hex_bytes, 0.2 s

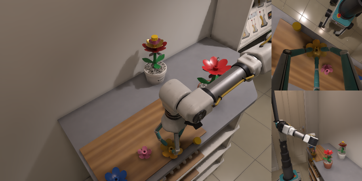R 79 760 430, 0 100 0, -77 0 -63, 33, tips 0 -23 199, 20 11 200, -20 11 199. Base. Camera 1593, -6 71 70, 100 8 0

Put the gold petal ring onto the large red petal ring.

7F2807896800800800D598008257F77D67E57F281F7E97F9800800800
